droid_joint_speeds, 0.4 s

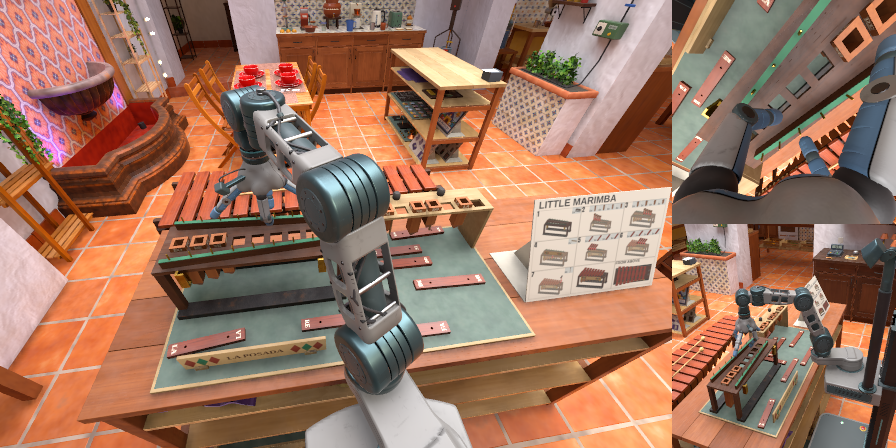R joints -19 -10 16 75 -3 89 31, 561 244 269, 0 0 -100, 100 0 0, 42, tips 0 -16 158, 126 0 136, 0 46 158, -126 0 136. Torso joints 585. Base. Head -8 43. Camera 22 151 723, 73 -10 -68, -14 -99 0

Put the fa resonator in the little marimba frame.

[0.33, 0.14, -0.19, 0.25, 0.08, -0.06, -0.54, 0.74, 0.000, 0.000, 0.000, 0.000, 0.000, 0.000, 0.000, 0.000, 0.000, 0.000, 0.000, 0.000, 0.000, 0.000, 0.000, 0.000, 0.00, 0.00]
